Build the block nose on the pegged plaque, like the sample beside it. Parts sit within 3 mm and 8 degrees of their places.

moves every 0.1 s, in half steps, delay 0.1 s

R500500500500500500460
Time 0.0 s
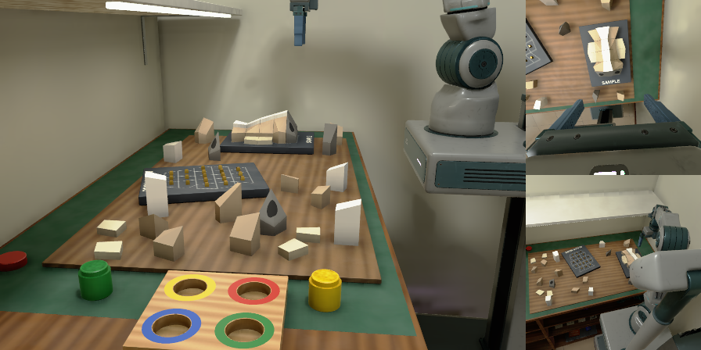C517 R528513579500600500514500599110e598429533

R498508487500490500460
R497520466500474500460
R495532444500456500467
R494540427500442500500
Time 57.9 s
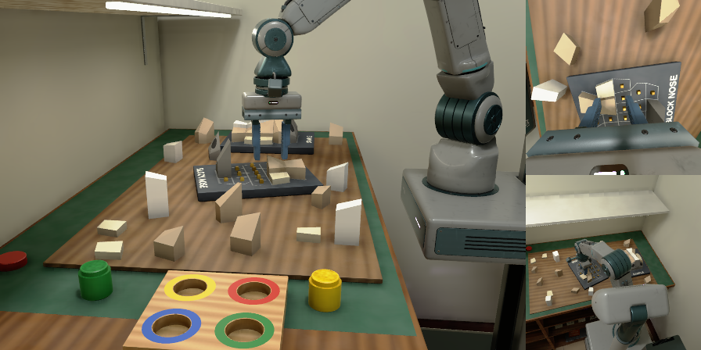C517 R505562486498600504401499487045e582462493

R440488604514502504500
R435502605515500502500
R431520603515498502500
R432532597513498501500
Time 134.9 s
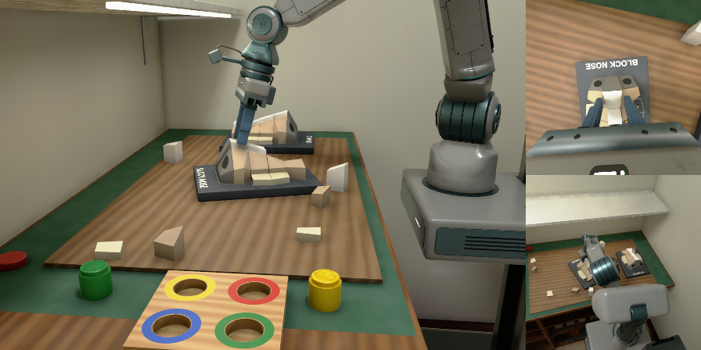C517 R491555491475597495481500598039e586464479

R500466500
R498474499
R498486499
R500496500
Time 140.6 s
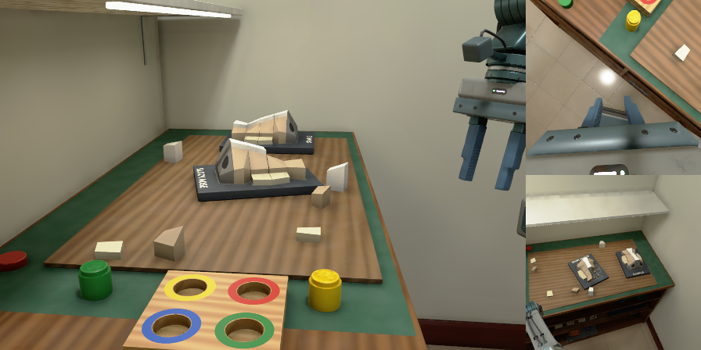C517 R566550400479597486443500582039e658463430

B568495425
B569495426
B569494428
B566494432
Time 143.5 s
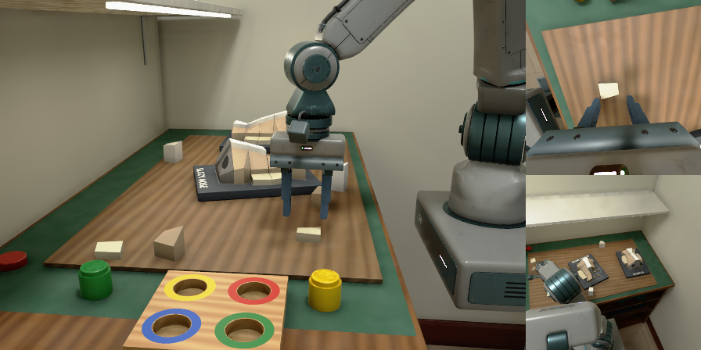C517 R522574426500600500401500512048e591462439

hold
R499498502500500500500
R500502500
R502514501
R503526502
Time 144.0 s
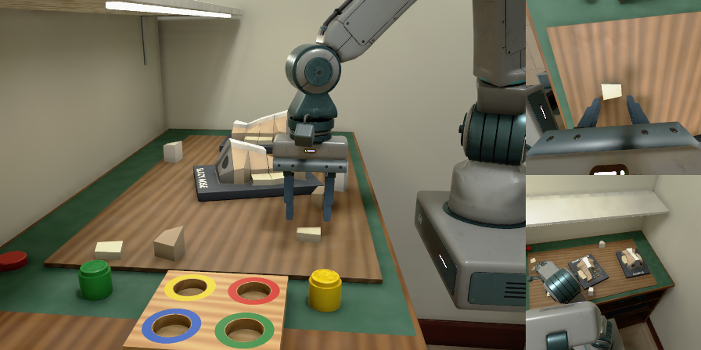C517 R522575426500600500401500511048e590462438

R501526503
R501520503
R502512501
hold
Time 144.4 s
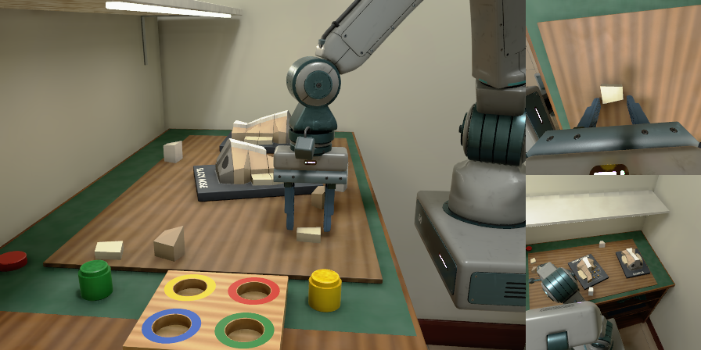C517 R522580427500600500401500511048e588463437

R500500500
hold
R500500500500500500460
R500500500500500500460
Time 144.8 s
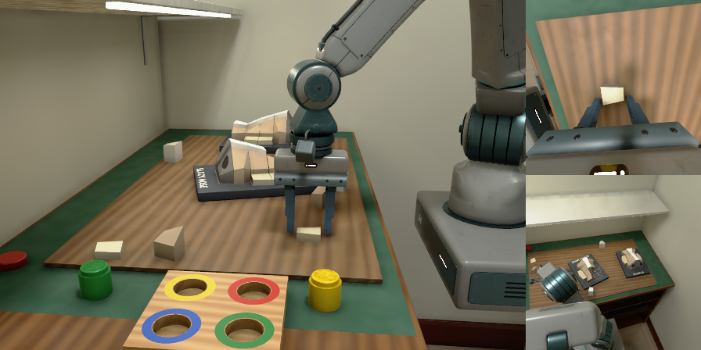C517 R522580427500600500401500511037e588463437

R500500500500500500490
R500500500500500500490
R500498500500500500490
R500490500
R498478503
R496468523500498500500
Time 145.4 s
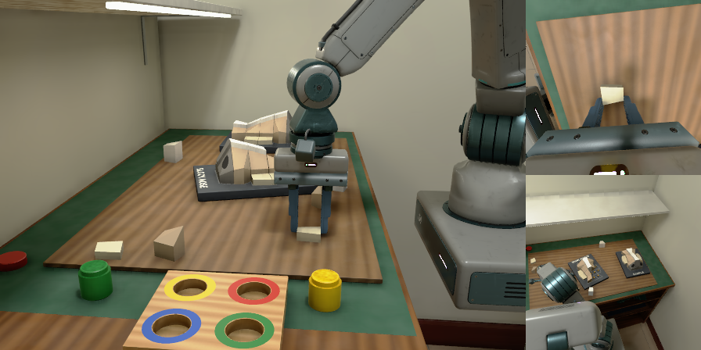C517 R522579427500600500401500511037e589462438

R492462546500496500500
R486458568500494500500
R483456585500492500500
R480456599498490499500
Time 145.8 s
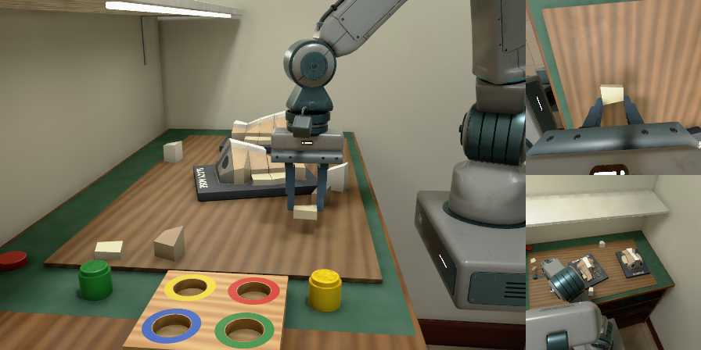C517 R520571437499600500400500507037e591459447

R478456607498490499500e505490540
R476456613500490500500e500494532
R475458615500488500500e493496528
R472462620499488502500e483500525
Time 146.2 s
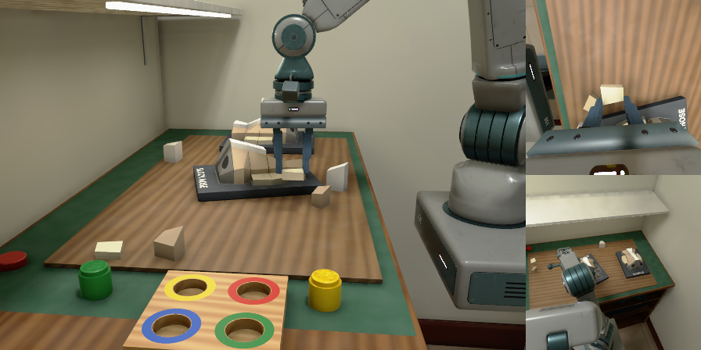C517 R516561460500600498400500500037e591457455

R472468620500488500500
R472474617500490500500
R468480615500490500500
R468492608502490501500
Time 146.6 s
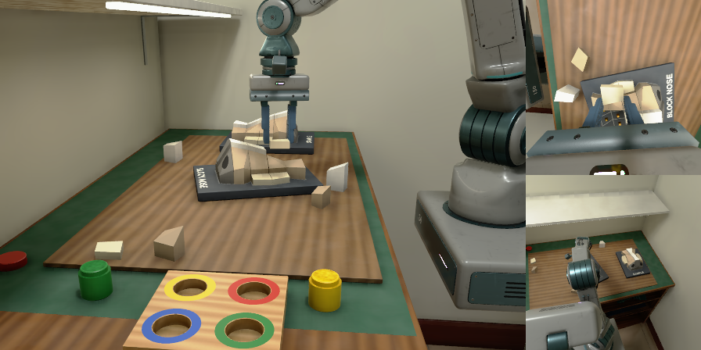C517 R510555485500600497400499492037e583459459

R466504598502490501500
R465522586502492501500e430532510
R463538573503492499500
R465550553
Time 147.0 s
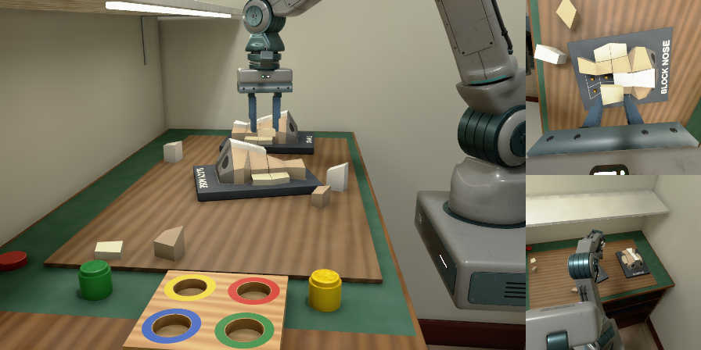C517 R503557505500600498401499485037e568466461

R471550539503496499500
R482532520502498501500
R493512505
R500500500
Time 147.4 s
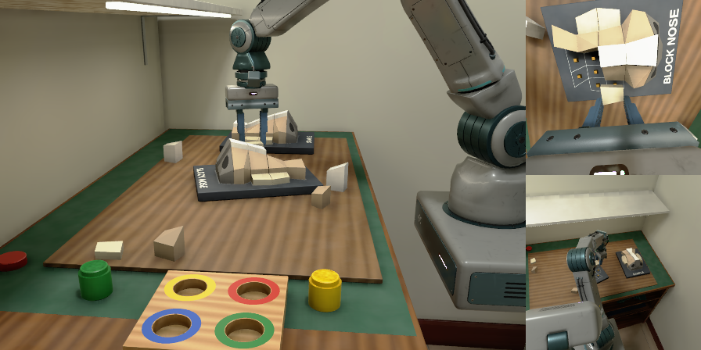C517 R497565512500600500402500482037e561470463

hold
R500504500
R499526495
R495548493502498501500
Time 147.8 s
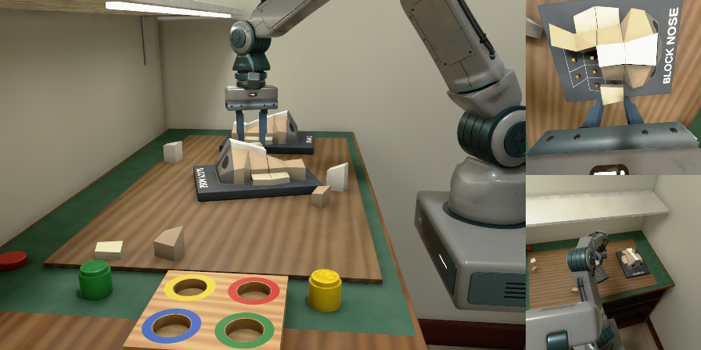C517 R497566512500600500402500482037e560471463

R495544493
R499526497
R500514500
R500512500
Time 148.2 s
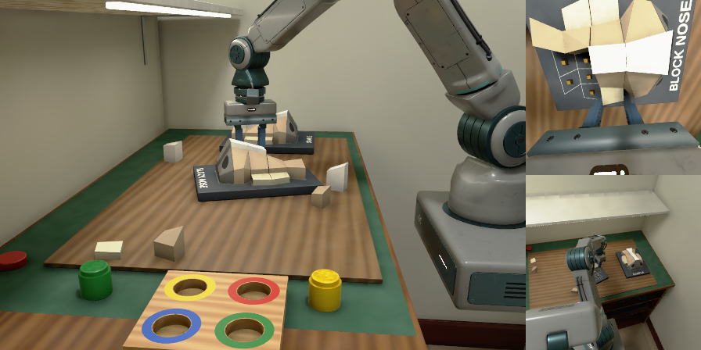C517 R497574511499600501402500482037e557473463

hold
R500502500
hold
hold
R500500500500500500510
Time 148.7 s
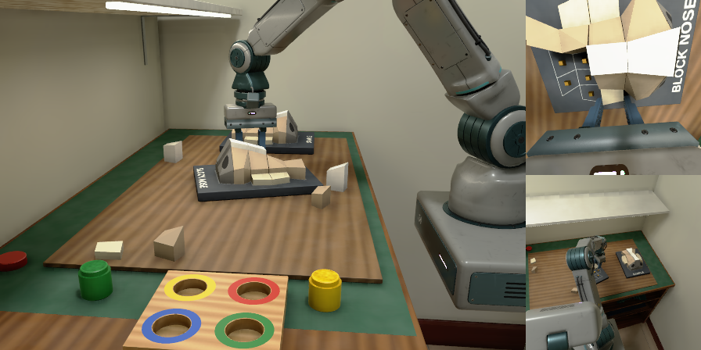C517 R496575511499600500402499482037e557473463

hold
hold
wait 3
R500492500e500500496
R497480505e502498492
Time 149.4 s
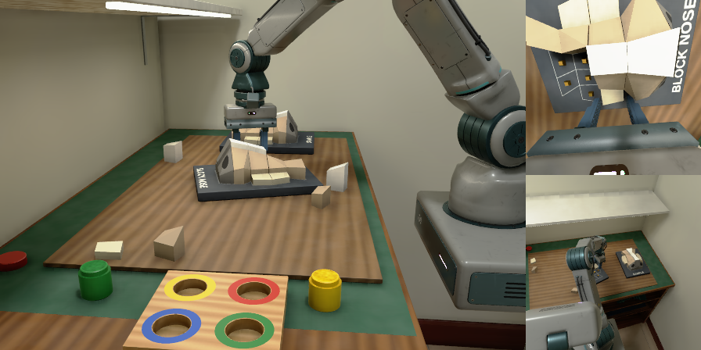C517 R496574511499600500402499482047e557473463

R484464523514506499500
R466454543530514496500
R438462556542520494500
R414478566550524497500
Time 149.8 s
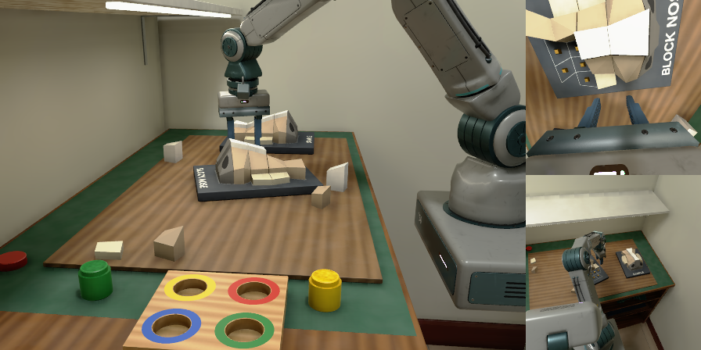C517 R489566519502598518401504490047e553477458

R395490571554526499500
R386492570557526501500e399626474
R380494567552524502500e402640499
R383494559546522504500e414640533
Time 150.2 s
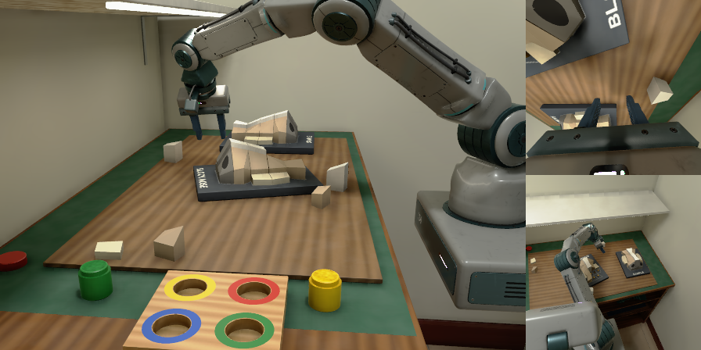C517 R466563533510584553401504511047e533501453

R404498551535516504500e436620560
R425504538524510502500
R442504529518508501500
R466504519511506502500
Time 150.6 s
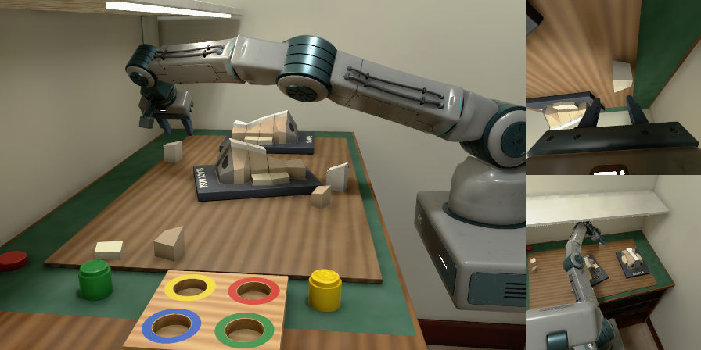C517 R449563541514572568402500521047e522524468

R488504509
hold
R498500499500498500500
hold
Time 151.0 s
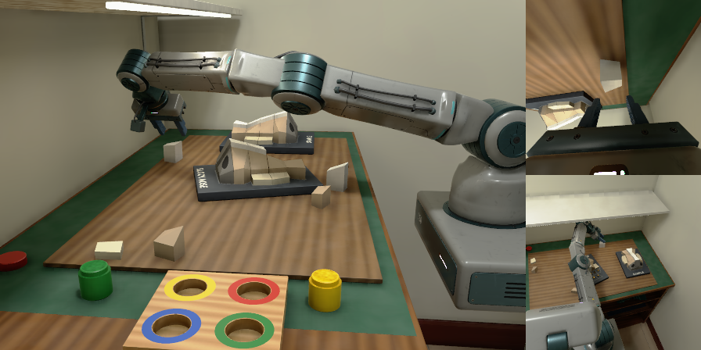C517 R447564542515571569402499522047e522527472

R501502498
R499508495
R498516492500498500500
R497530494
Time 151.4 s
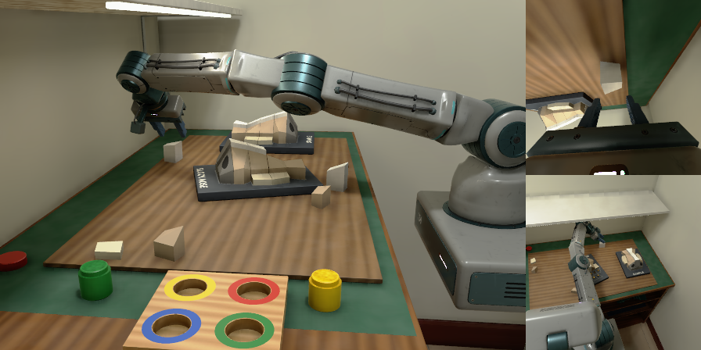C517 R447566541514571569402499521047e521527470

R499538497
R499538502
R500526500
R500512500
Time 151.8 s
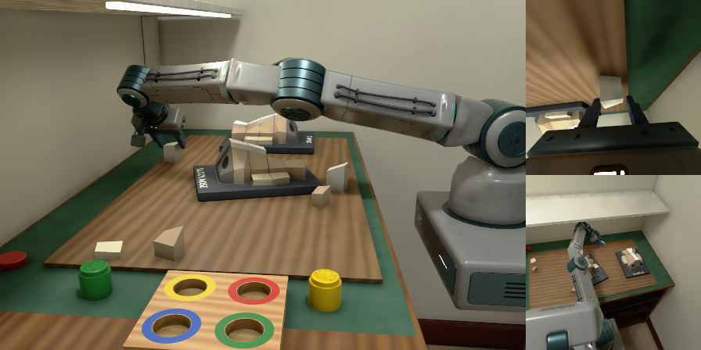C517 R447573541514571569402499520047e521529469

R500504500
hold
hold
R500498500500500500460
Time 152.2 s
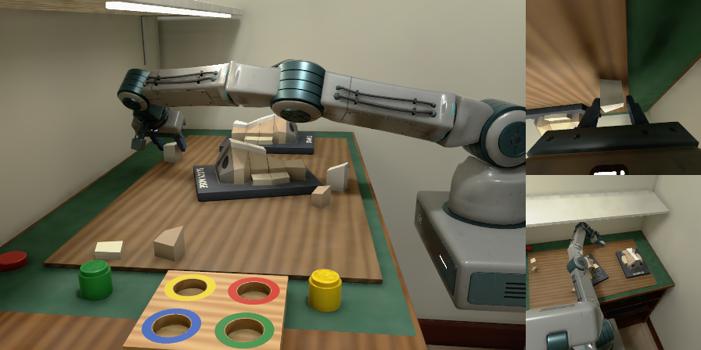C517 R447573541514571569402499520047e521530468

R500500500500500500460
R500500500500500500464
hold
R500498500
R500490500
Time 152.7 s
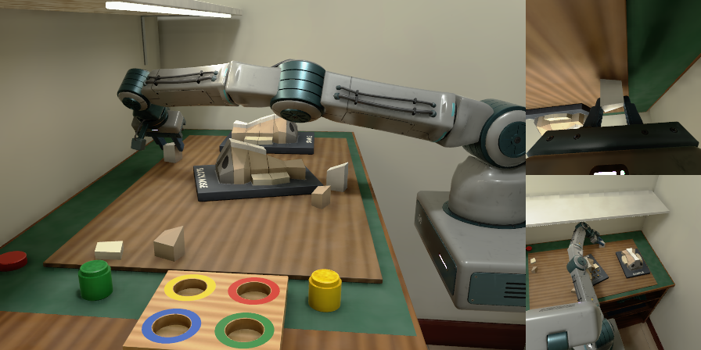C517 R447573540514571569402499520035e521530469

R504478498
R522470490500496500500
R542470478500492500500
R564468465500490500500e533422394
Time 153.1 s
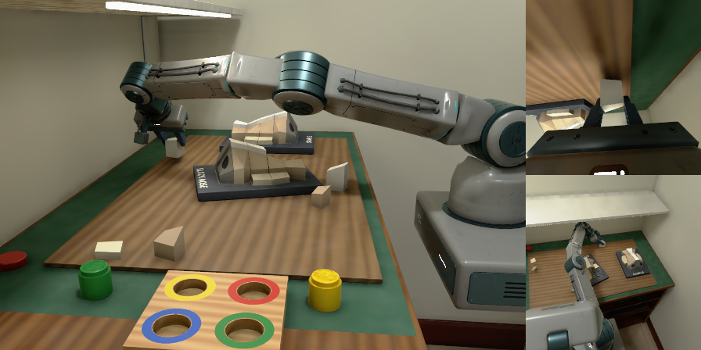C517 R451568539512571570402499518035e523521460

R577470459499488497500
R589470454499486497500
R598470450499484497500
R606472448499484497500e586416411
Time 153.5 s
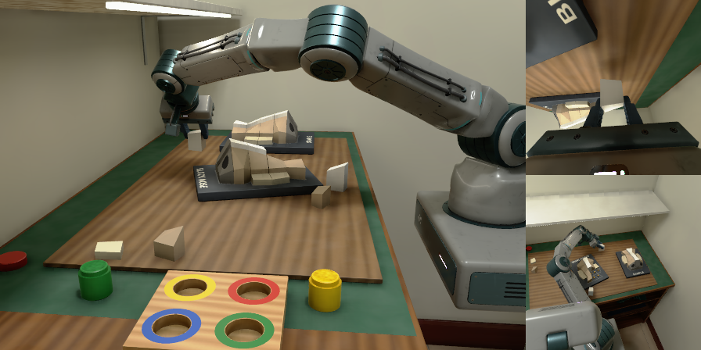C517 R469562529505571570400500507035e536503439

R608476445499484497500e594424418
R609478443501484498500e602430427
R610478441501484498500e608434437
R606482441501486498500e609444443
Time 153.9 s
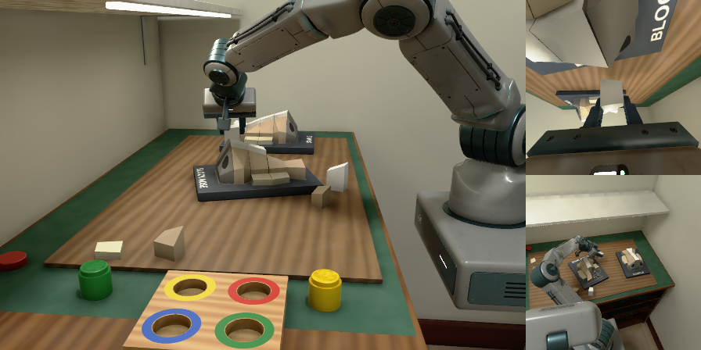C517 R492557517497571570400501495035e558487423

R599486440501486498500e608454449
R591494442500488500500e605466454
R582498441502490501500
R568504447502492501500
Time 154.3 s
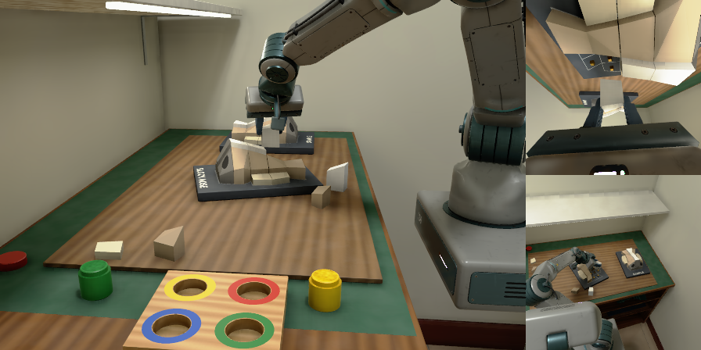C517 R511556505489571570401500485035e580479413

R551506456502494501500
R528504475
hold
hold
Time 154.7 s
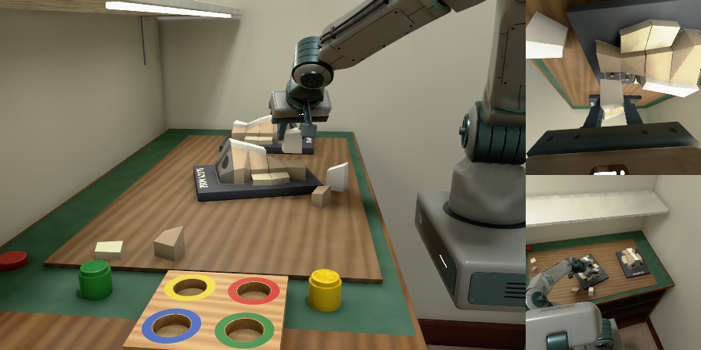C517 R518557499487570570402500482035e589479409

hold
R500516500
R500534500497500501500
R499544497
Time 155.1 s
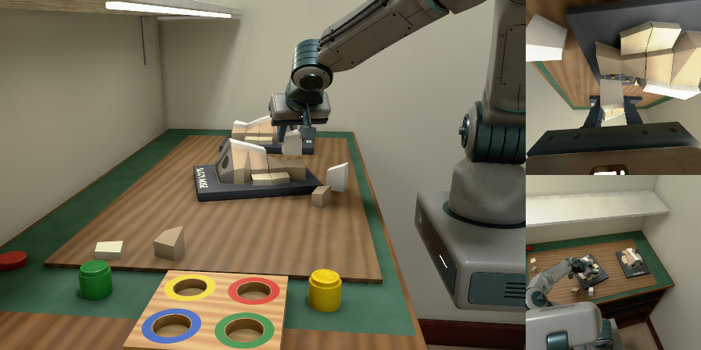C517 R518560499487571569402500482035e588480409

R499542497
R499532497
R500522500
R503514499
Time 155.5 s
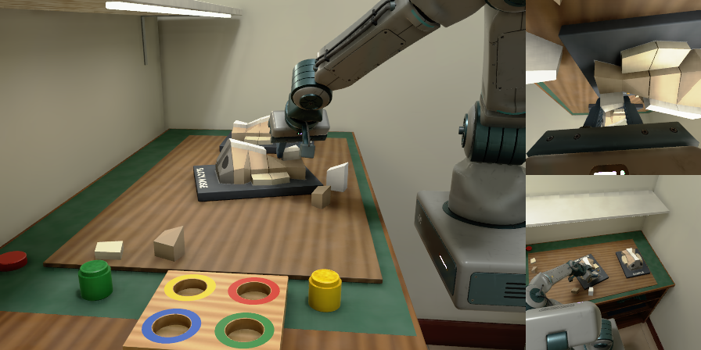C517 R518567498487571569402499482035e584482408

R500512500
R500506500
hold
hold
R500504500501500498510
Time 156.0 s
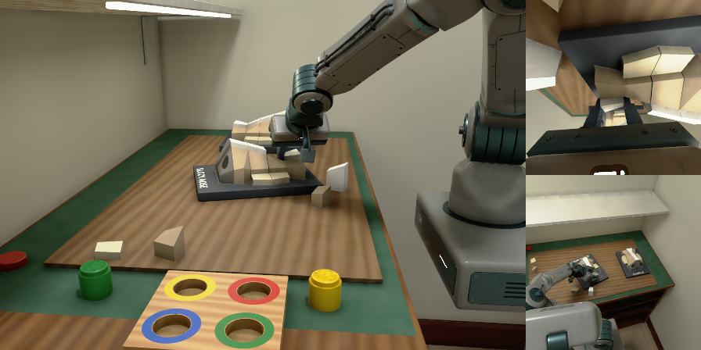C517 R518569498487571569402499482035e583483408

R500504500501500498508
hold
hold
hold
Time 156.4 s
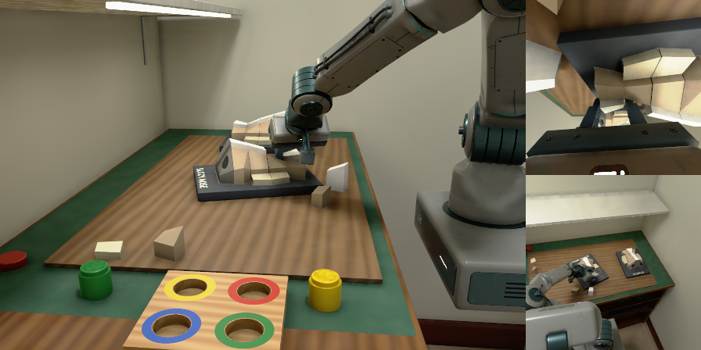C517 R518569498487571570402500482043e583483408

hold
R500478500e513492501
R499456497499500502500e528482504
R496436486494506506500e541474510
R487430470489514512500e542474511
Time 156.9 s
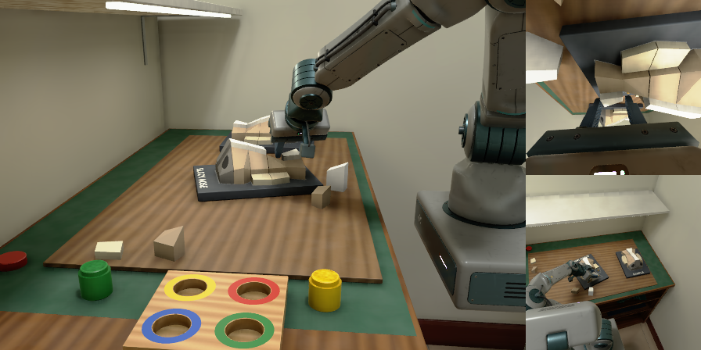C517 R518563498487571569402499483043e588480409

R467442449484520521500
R449464432481526526500
R434486418476534530500
R423500409470538531500e470522488
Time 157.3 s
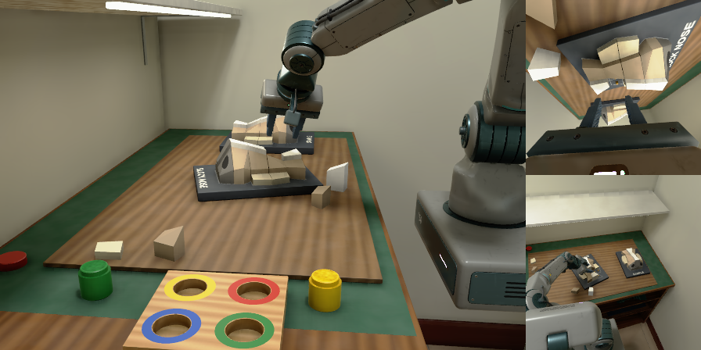C517 R510553486486578562402482500043e590479409

R415510403468540532500
R412518401467544534500
R410524400465548533500
R408528399461550531500e442544488
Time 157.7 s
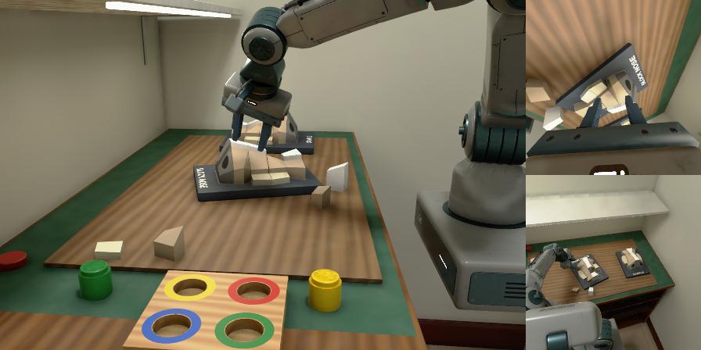C517 R493555465483587547414464536043e581486406

R407532400461552528500e439548490
R407534400462552526500e438550495
R407536400461552524500e437550501
R407536400460552521500e435552504
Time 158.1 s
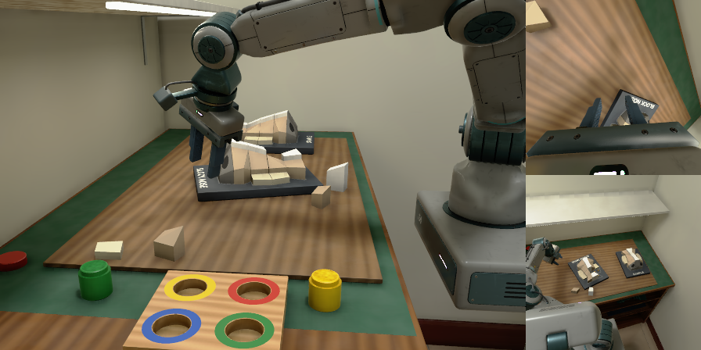C517 R473561444480593529442464573043e568496404

R408536403460550518500e434554510
R409536406463548516500
R413534411465546512500
R419530416469540510500
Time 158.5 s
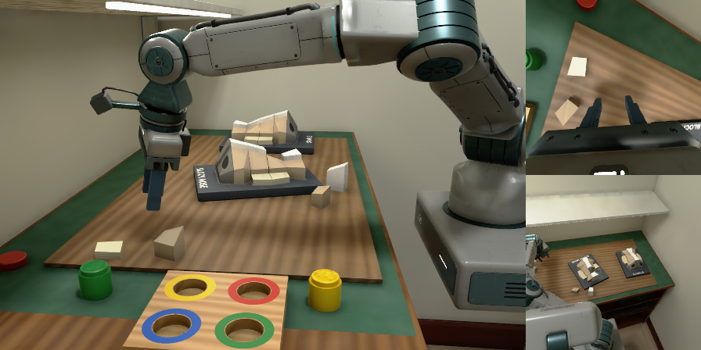C517 R454568423476596512476483596043e554508407

R432524431474532506500
R446520446479526504500
R468512472486516504500
R489504491
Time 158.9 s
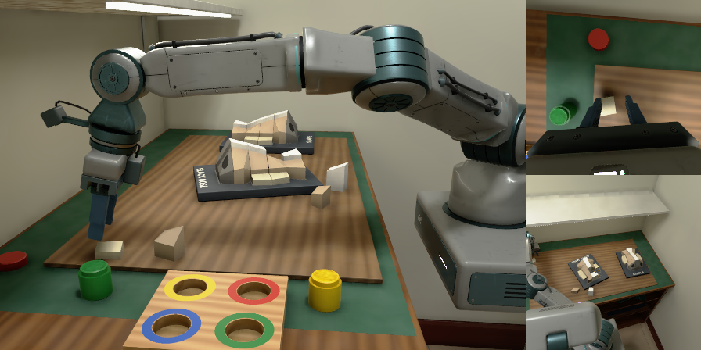C517 R441573409474597501499499600043e544517413

hold
hold
R501508498500498500504
R505514496
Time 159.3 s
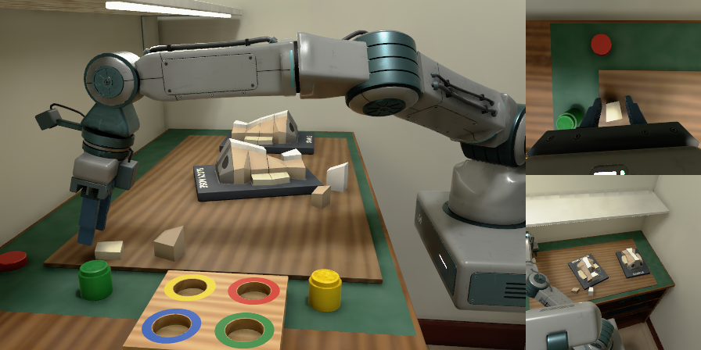C517 R441573409474596500500500600043e544517413

R505516496
R501514498
R500516500
R500518500e501514491
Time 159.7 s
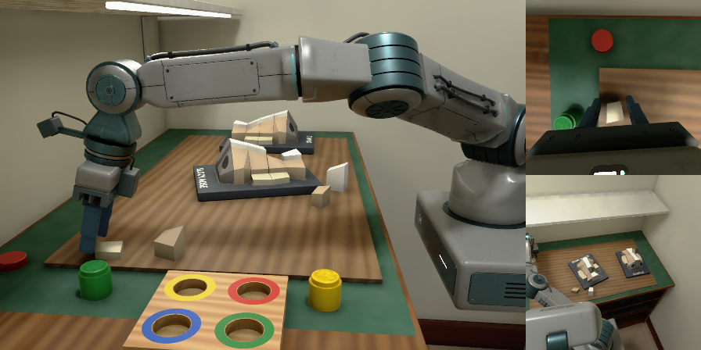C517 R442577408474596499499500600047e545518412

R500512500e502512492
Re499506497
hold
hold
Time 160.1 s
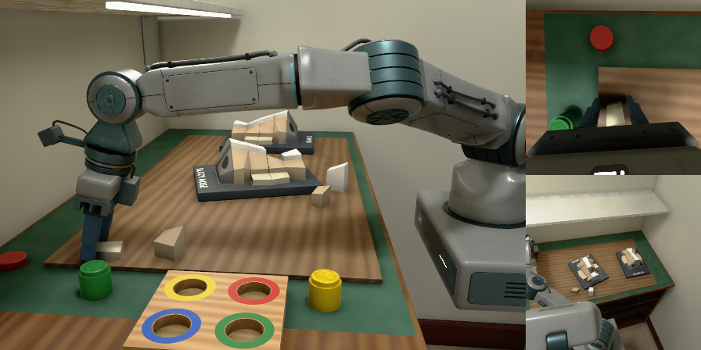C517 R442579408474596499499500600047e545519411

R500500500500500500460
R502500501500500500460
R502500501500500500472
hold
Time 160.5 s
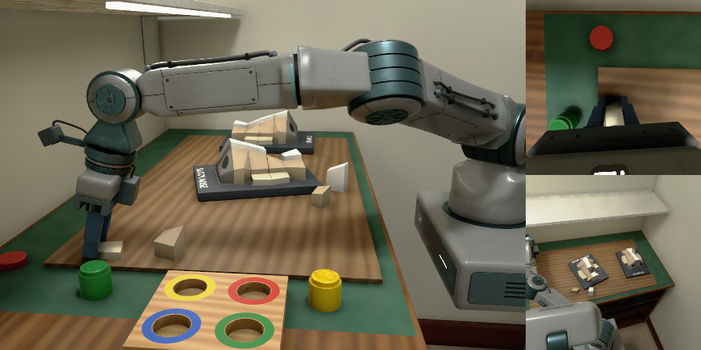C517 R442579408474596499499500600028e545519410

R500498500
R500490500
R502478504500502500500
R518474522497516498500
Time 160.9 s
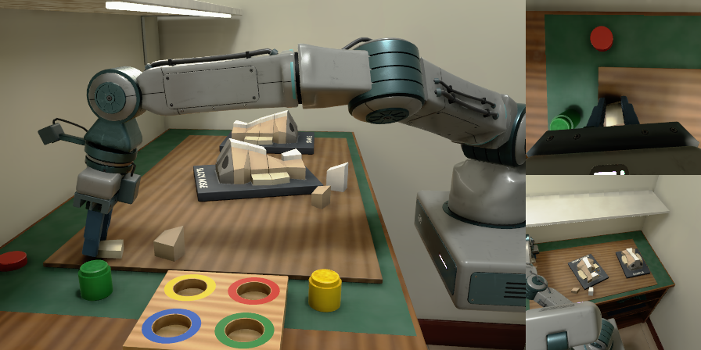C517 R442577408474596500499500600028e545518411

R537476540492534493500
R556478560487552490500
R568480574486564488500
R577480586485574487500e536460490
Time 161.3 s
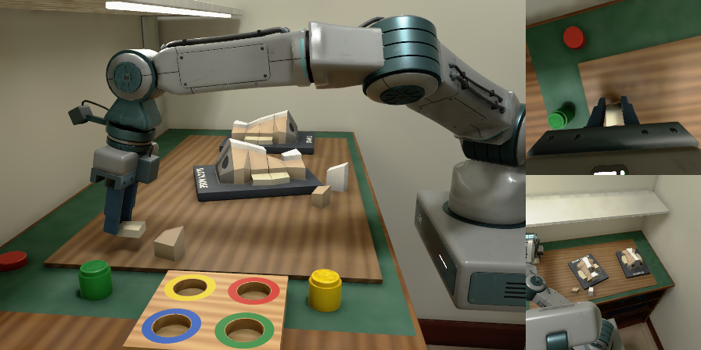C517 R452572420479598499533508594028e552509409

R583480592486580485500e532464493
R588480597488586484500e527466497
R589478602489590482500e521472500
R588476604492592482500e511480504
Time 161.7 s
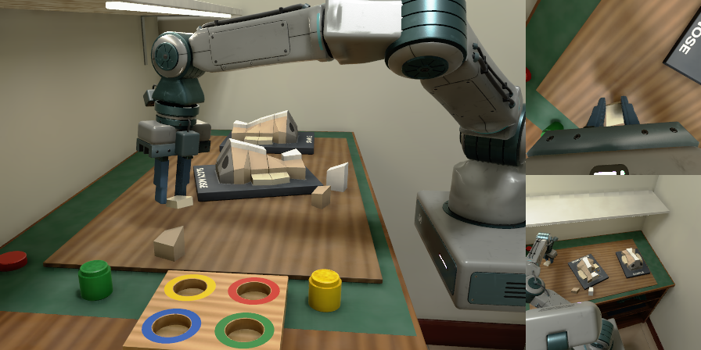C517 R470568440489599499582509556028e558502408

R585472604494592483500e505484507
R583468605498594483500e500488512
R580464606500594484500e491492516
R575460606503594483500e482498520
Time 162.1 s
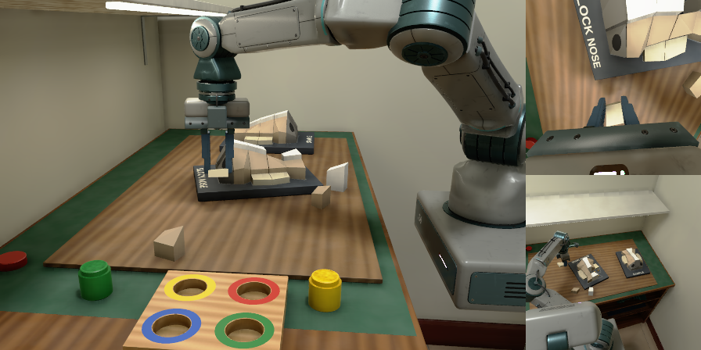C517 R487562462500600499600500492028e558499410

R573458609506594482500e472502525
R568464611509592484500e463510532
R564474613512592484500e453518538
R557488609513588485500e445528544
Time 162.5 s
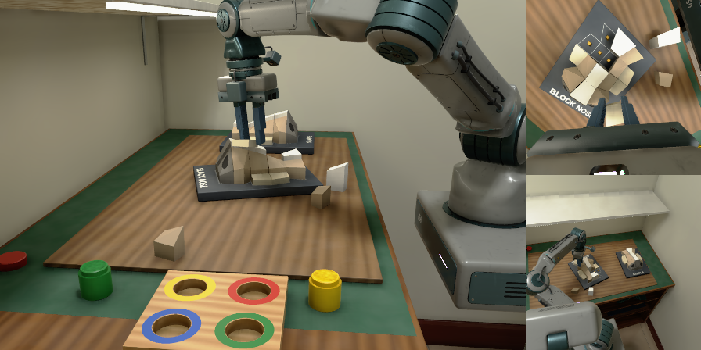C517 R502554485511599499572492431028e551500417

R550502602513584485500e441536547
R542520591515576486500e442546545
R532534576516568488500e448550539
R525550553515556490500e456558525
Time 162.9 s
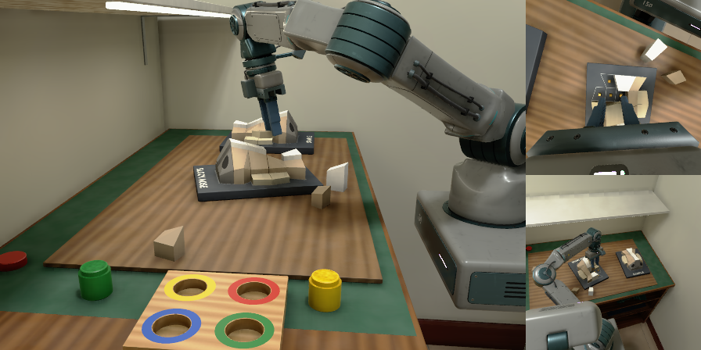C517 R511558504521598500522495403028e539509426

R516554532512542491500
R508538514507522495500
hold
R502500501500500500500
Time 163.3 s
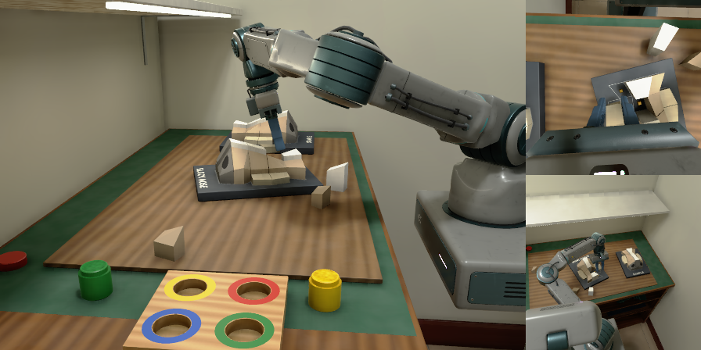C517 R513565508525597501503500400028e535517428

hold
R500504500
R497520498500502500500
R494538499
